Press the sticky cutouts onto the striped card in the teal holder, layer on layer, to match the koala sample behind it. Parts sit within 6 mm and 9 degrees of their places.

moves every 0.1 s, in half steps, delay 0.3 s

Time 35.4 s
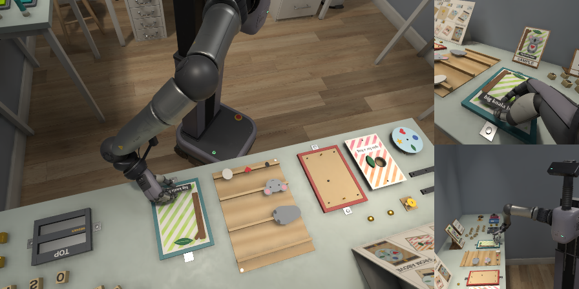C561 R477676307560579514527497404008t513524605i513553605m505536561r492534554e495596341

hold
R502498500502500500500
R502492500506500501500
R501488504510500502500
R497486516513500504500
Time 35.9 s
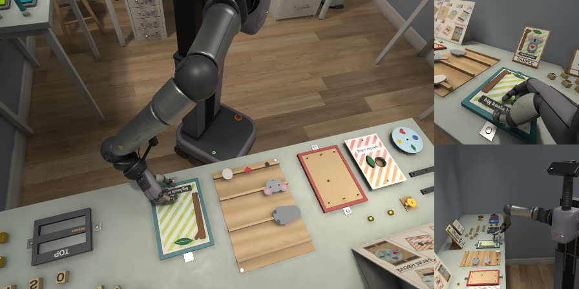C561 R477676307560579514527497404013t513521604i513557605m505536562r492534555e495596341

R495488528515500505500
R495496528513500504500
R496504522
R498512512
R499514506e485502503
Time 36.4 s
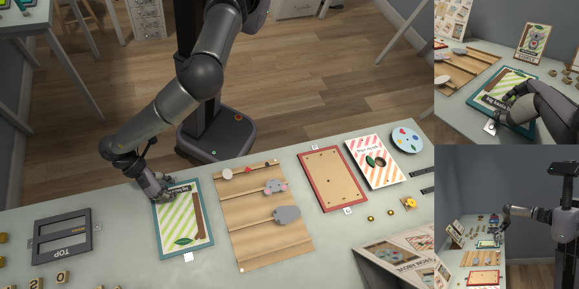C561 R476675311558579521527506404013t513521604i513557605m505536562r492534555e498595341

R502512502
Ri499501500
Ri499502501
R502506502
Ri498502501
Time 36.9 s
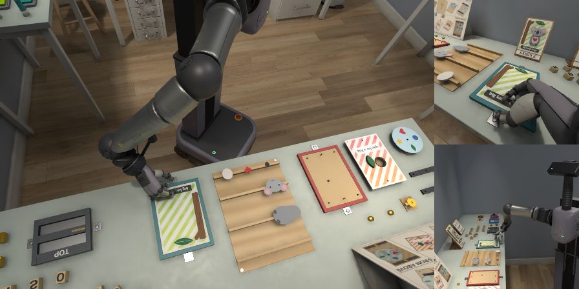C561 R476676312558579522527507404013t513521604i514556605m505536562r492534555e496595341

Ri498503501
R502500502
R502490502i498504501
R512478500t500492500i498513500
R530470493500500500500t500483500i498523499
R559466486498500500500t500483500i500517499
R596470475496500499500i501508500
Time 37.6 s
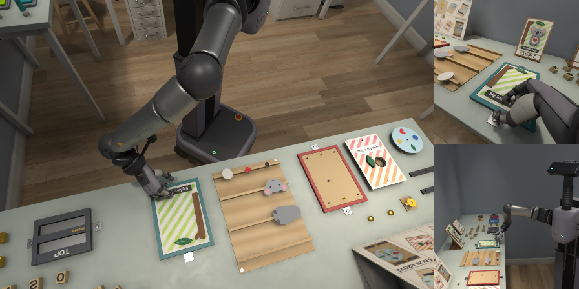C561 R476675312558578522527507404016t513520605i512561606m505536562r492534555e497594341

R622476465496500499500i502500500
R637480460496502499500i501498500
R641484461496502499500
R643486461496502499500
R641492461496500499500
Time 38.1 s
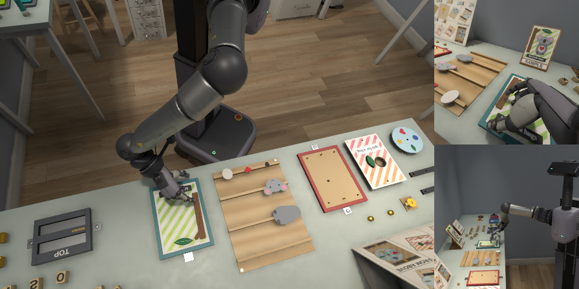C561 R492670307558579521527506404041t513503605i513576605m505536562r492534555e508589340

R641496461496500497500
R641500461494500497500
R641504461
R639506462494502499500
R634510465
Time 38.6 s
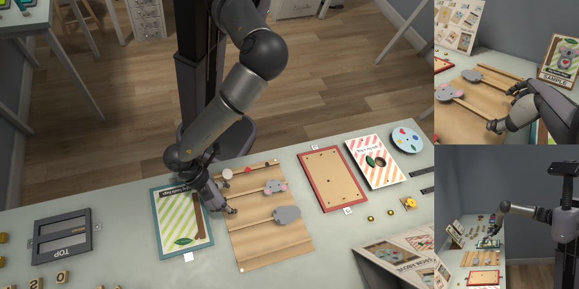C561 R521668299559579518526503404041t513503605i513575605m505536562r492534555e526582343

R615516470496502499500
R585520479496502499500
R551520487
R525512494
R511506498
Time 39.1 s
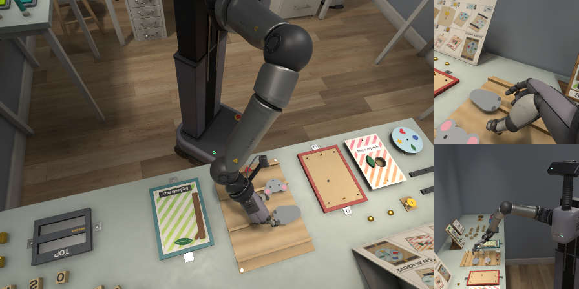C561 R549671291560579515525500403041t513503605i513575605m505536562r492534555e539582347

hold
hold
hold
hold
hold
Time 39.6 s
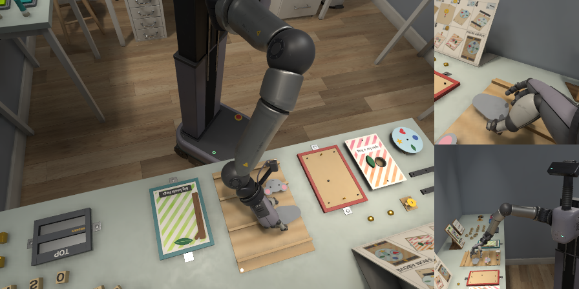C561 R553673290560579514525499403041t513503605i513575605m505536562r492534555e540583347

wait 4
R497496504
hold
hold
R500498502
hold
hold
R515510505500500502500
R529520507
R529524507499500504500
R518518503t500504500i500495500
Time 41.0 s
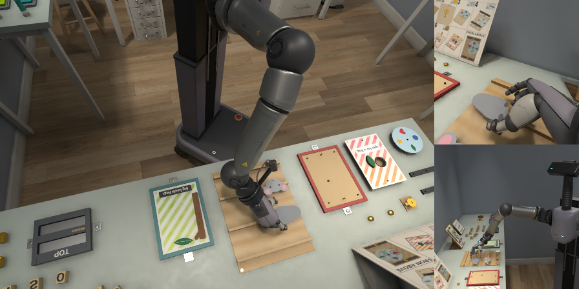C561 R552673290560579514525499403041t513503605i513575605m505536562r492534555e540583347

R506510503i500494500
R502504502500500498500t500504500
R500500502t500504500
Rt500501500i500497500
Rm500500499r500500499
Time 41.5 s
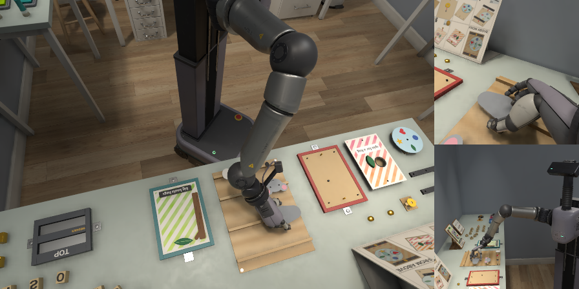C561 R556677290558580514525499403035t513506605i513571605m505536562r492534555e542585347

R500498502498500498500t500501500i500496500m500500498r500500498
hold
R500498502500500498500t500502500
R500496502m500500499
R500494502
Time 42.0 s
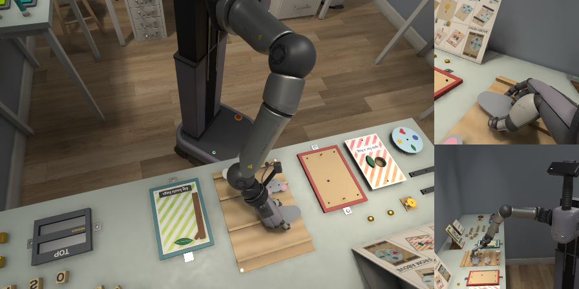C561 R556677290560579514525499403033t513507605i513569605m505536561r492534554e542586347

R500486502
R497478504
R489472504500508500500r500500499
R477472506500518500500
R452474509500532500500
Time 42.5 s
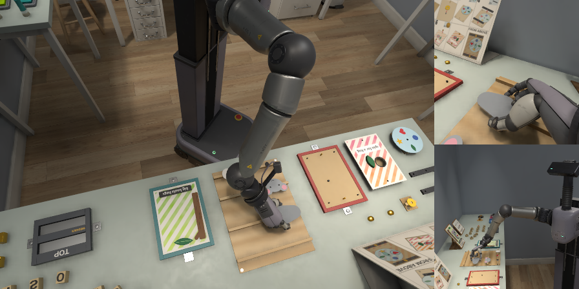C561 R556676290560579515525499403033t513507605i513569605m506536559r492534553e541585347

R433478512500540500500
R417480511500546502500
R412482513500548502500
R410484512500550500500
R410486512500550500500
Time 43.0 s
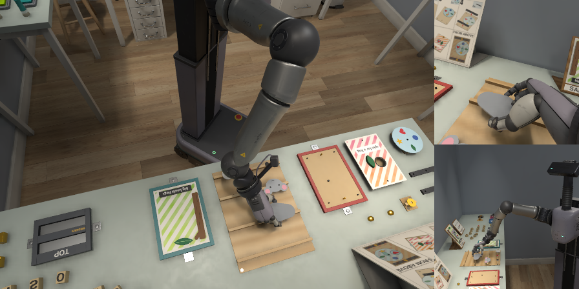C561 R547671291562579502504499400033t513507605i513569605m506536559r492534552e540578349

R410488512500550500500
R412490513500550500500
R412492513500550500500e498494502
R415494511500550500500
R415494511500550502500
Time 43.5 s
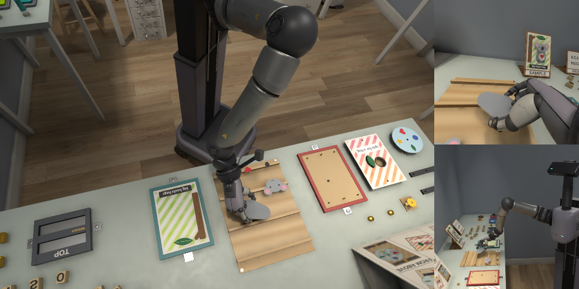C561 R530669292559579482472499404033t513507605i513569605m506536559r492534552e538574349

R415496511500550502500
R415498511500550500500
R413500511500550500500
R415502511498550500500
R415504511500550502500
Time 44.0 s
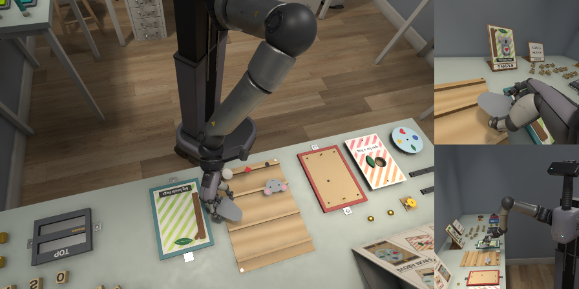C561 R511668293549579463440499420033t513507605i513569605m506536559r492534552e537573349

R415506511500550502500
R417506509500550500500e497520491
R419508508500550500500
R426510507500548500500
R442514506500542502500
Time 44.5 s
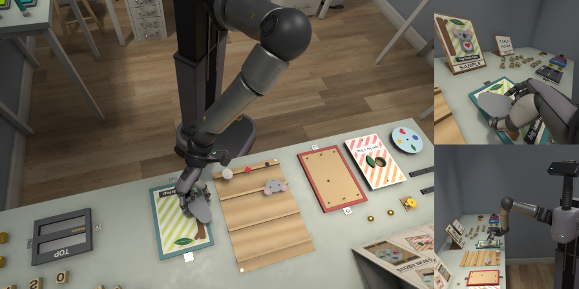C561 R491669295531579447414499449033t513507605i513569605m506536559r492534552e535575348

R458516507500532502500
R479512504
R491506503500508500500
R498500502
hold
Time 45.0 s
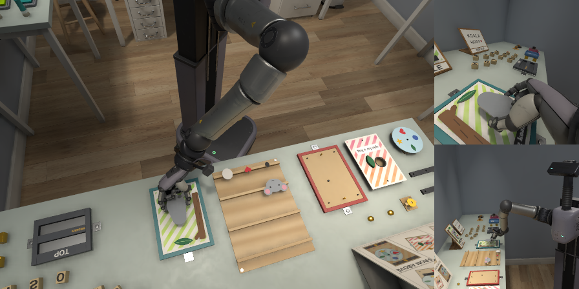C561 R479672296515579440404498474033t513507605i513569605m506536559r492534552e536580346

hold
R499510504500502500500
R499520504
R499526504
R502522502
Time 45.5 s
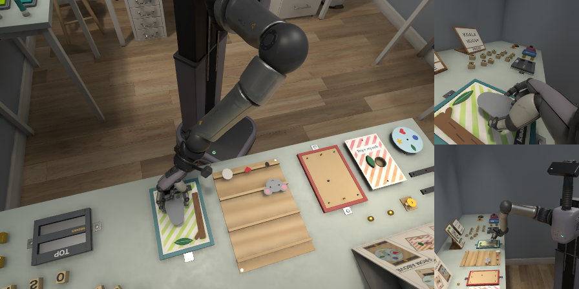C561 R479672296515579440403499475033t513507605i513569605m506536559r492534552e535580346

R502514502
R502508502i500498500
Rt500501500i500499500
Rt500499500i500501500
Rt500498500i500502500
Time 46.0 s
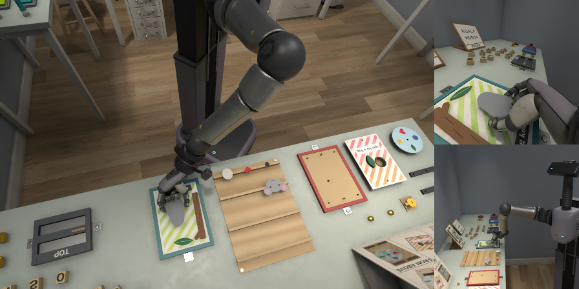C561 R479677296514579440403499475033t513507605i513569605m506536559r492534552e535584345

Rt500496500i500504500
Rt500496500i500504500
Rt500498500i500504500m500500501r500500501
Rm500500502r500500502
hold
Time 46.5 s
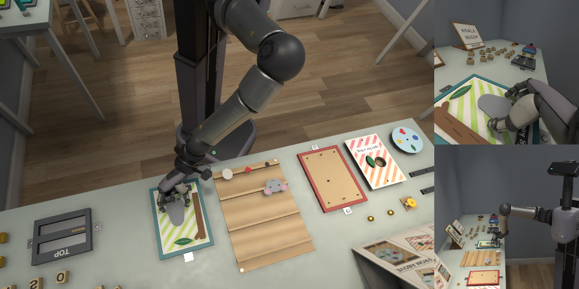C561 R479677296514579440403499476037t513504605i513572605m506536559r492534552e535584345

R502490502501500496500m500500502r500500502
R506482503502500490500
R530480505503500486500
R553484508503500482500
R556494506
R542502506501500492500
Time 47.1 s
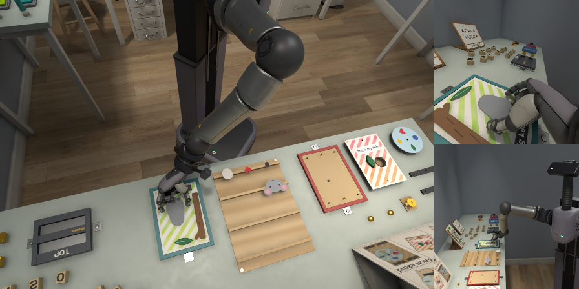C561 R479675296516579441403502476040t513503605i513575605m505536562r492534555e534582345

R522512502
R510516502
hold
R502508502
hold
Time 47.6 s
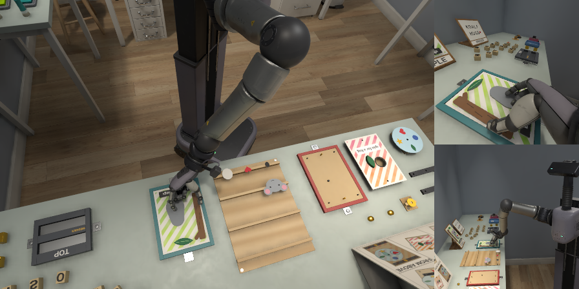C561 R488676297522578442403509476040t513503605i513574605m505536562r492534555e535578347

Ri498500500
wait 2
R502494500i497501500
R502484500502498498500i498499500
R510476502500490498500t500502500i499497500m500500499r500500499
R517472507500482500500m500500498e492472509
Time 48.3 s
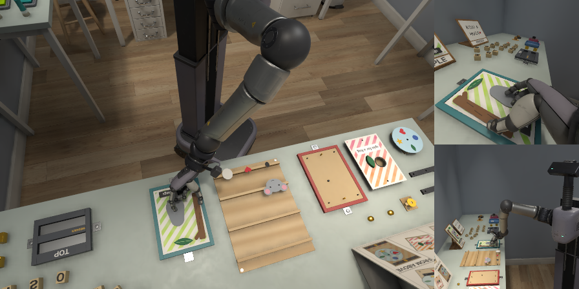C561 R488676297521578441403508476040t513503605i514575605m505536562r492534555e536578347

R534474512498468500500t500502500r500500498e496472509
R550478513498460502500i500501500m500500501r500500501e499480508
R560482515496454501500e499480508
R566484516496450501500e499484506
R566486518496450501500
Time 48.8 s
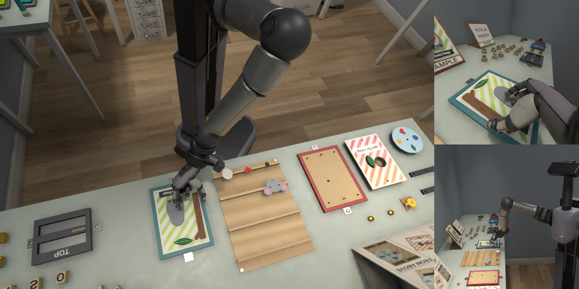C561 R492671298530578445408508462037t513505605i513572605m505536561r492534554e535573348

R566488516498450502500
R566490516498450502500
R568492516498450502500
R568492516496450501500
R568494516496450501500
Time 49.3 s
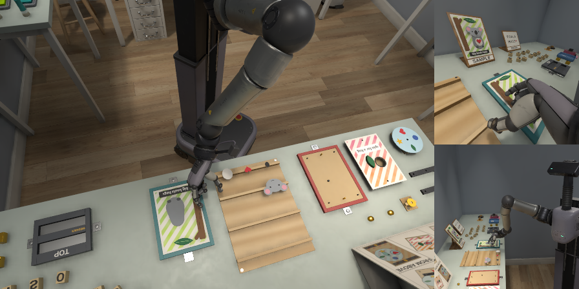C561 R506669302546578457427506432037t513505605i512573605m505536562r492534555e536570350

R567496514496450501500
R567500514498450502500
R569500514498450502500e514510503
R569502514498450502500e518512503
R568504516496450501500
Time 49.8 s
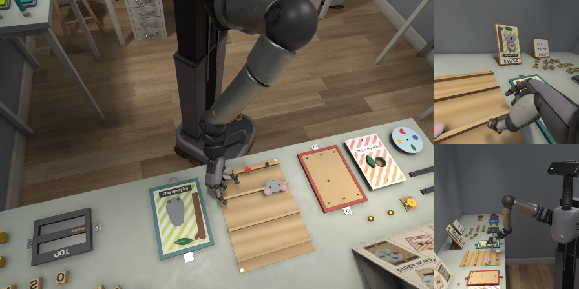C561 R519668305557577472452503412037t513505605i512573605m505536562r492534555e537570350

R568506516496450501500
R569506514496450501500
R569508514498450502500
R567510514498450502500
R563512513498452502500
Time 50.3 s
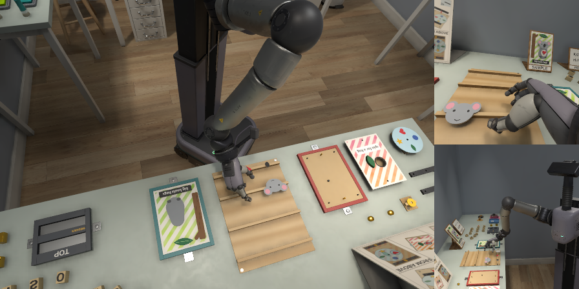C561 R533669308562578491486501401037t513505605i512573605m505536562r492534555e540572351

R549514511498460502500
R533516508498470502500
R519512506
R509506504498490500500
R504502501
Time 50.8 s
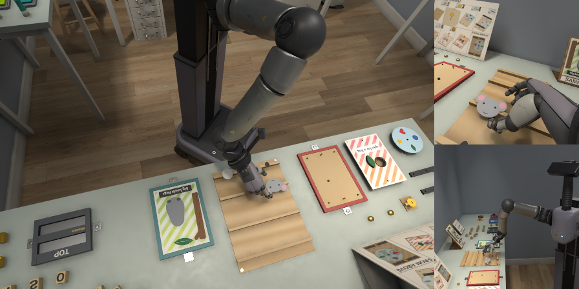C561 R546672311561579511519499402037t513505605i512573605m505536562r492534555e543575351

hold
hold
hold
hold
hold
hold
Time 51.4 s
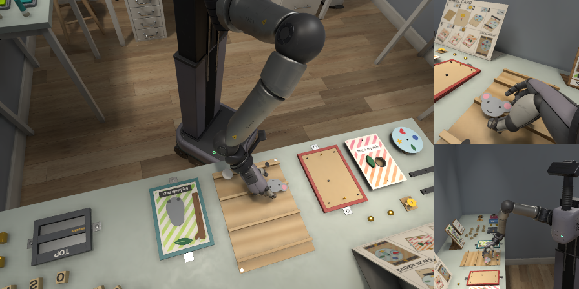C561 R548673311560579514525498403037t513505605i512573605m505536562r492534555e543577350

R517508507500500502500
R529518509501500504500
R531522510
R519518508t500504500i500497500
R506510503i500496500
Rt500504500i500496500
R500500502498500498500t500504500i500495500
Rt500504500i500495500
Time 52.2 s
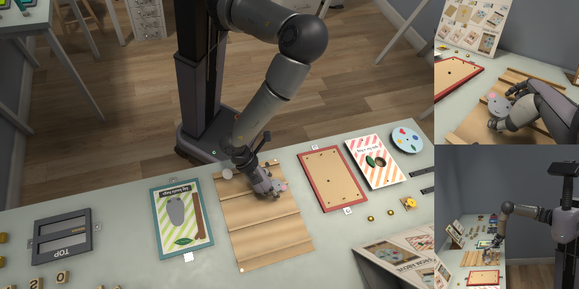C561 R552676313559580514525499403036t513506605i512573605m505536562r492534555e545579351

R500498502500500498500t500504500i500501500
R500498502500500498500t500499500i501499500
Rm500500499r500500499
R500498502500500498500t500499500i500497500
hold
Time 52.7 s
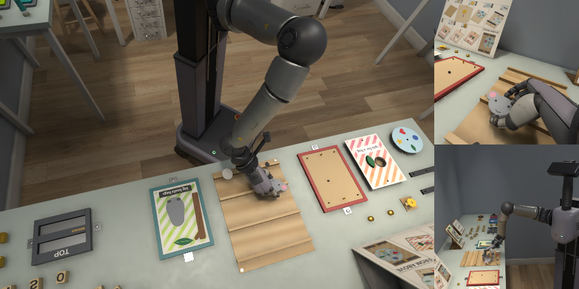C561 R552677312559579514525499403028t513512605i512570606m505536562r492534555e545579350

R500496502t500501500
R500486502
R498478502
R485470495
R466468488e492486501
